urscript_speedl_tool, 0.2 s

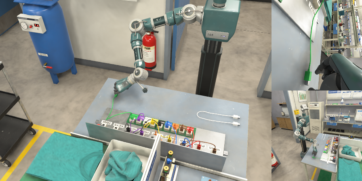R -173 1158 1246, -40 77 50, -79 -1 -62, 22, tips 15 21 124, 15 73 126, 6 44 74, -10 40 66, -22 39 60. Base. Camera 2003, -4 68 73, 100 5 0

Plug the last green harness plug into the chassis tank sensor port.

speedl(in_tool([-0.030, 0.027, -0.023, 0.55, 0.42, 0.77]), a=5)
rq_move(196)
set_thumb([0.000, 0.000, 0.000])
set_index([0.000, 0.000, 0.000])
set_middle([0.000, 0.000, 0.000])
set_ring([0.000, 0.000, 0.000])
set_little([0.000, 0.000, 0.000])
set_base([0.000, 0.000, 0.00])
